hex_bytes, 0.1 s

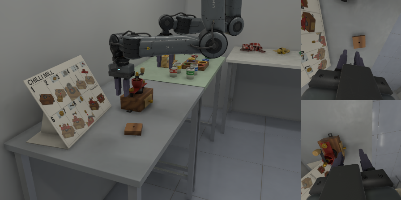R 73 366 1338, -1 100 0, 92 1 -38, 50. L -115 409 1064, 0 100 1, 92 0 -39, 25. Base. Camera 581, 0 38 92, 100 0 0

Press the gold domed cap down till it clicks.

80A8217FA800800800776800800800800800800BC1800800800
